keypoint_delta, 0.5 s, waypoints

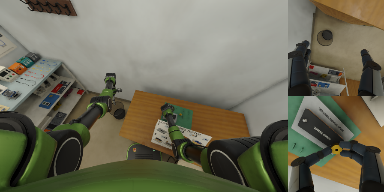R 249 992 375, -2 100 2, -89 -1 -46, 16, tips 0 -17 130, 12 16 131, -12 16 130. L -287 858 502, 0 100 0, -3 0 -100, 126, tips 0 75 145, 12 -74 147, -12 -74 147. Base. Camera 1049, 0 86 52, 100 0 0

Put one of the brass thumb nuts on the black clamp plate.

R500502500485499494511500508t500505498i500495498m500494496 L500500500 B500500500
